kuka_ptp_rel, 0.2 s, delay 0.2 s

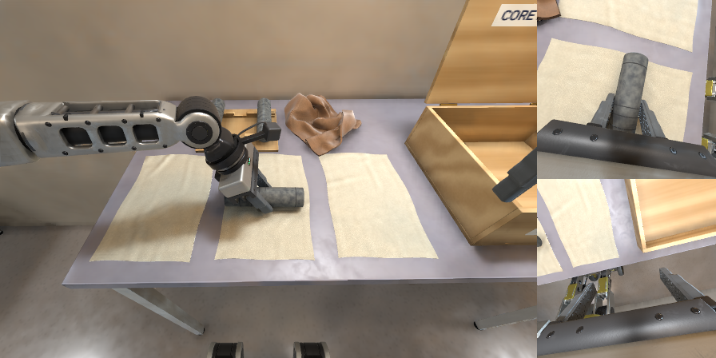R joints 153 86 -125 130 -69 109 -134, 278 -337 199, 0 0 -100, 0 -100 0, 110. L joints 82 34 -95 109 89 -57 -18, 396 5 24, 0 -47 -88, -100 1 0, 41. Torso joints 378. Base. Head 0 49. Camera 119 0 399, 66 0 -75, 0 -100 0

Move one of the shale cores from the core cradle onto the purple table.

L: PTP_REL {A1 -0.13, A2 0.10, A3 -0.09, A4 0.14, A5 -0.19, A6 0.12, A7 0.05}
L: GRIP(30.0)
